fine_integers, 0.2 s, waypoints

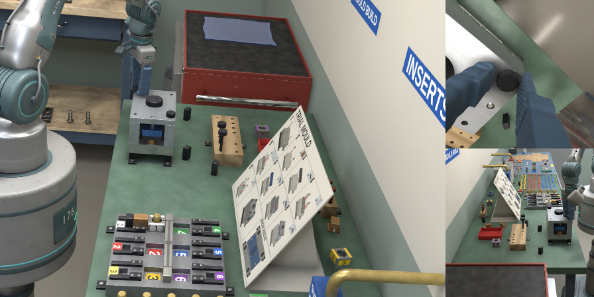R 186 503 154, -5 7 -100, -62 78 8, 32. Base. Camera 658 -1260 967, -10 87 -48, 98 17 11
18584,50349,15404,10276,-29430,-1262,3229,0,0,0

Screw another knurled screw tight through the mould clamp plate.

18149,49675,15472,17424,-25594,-1120,3228,0,2,-1
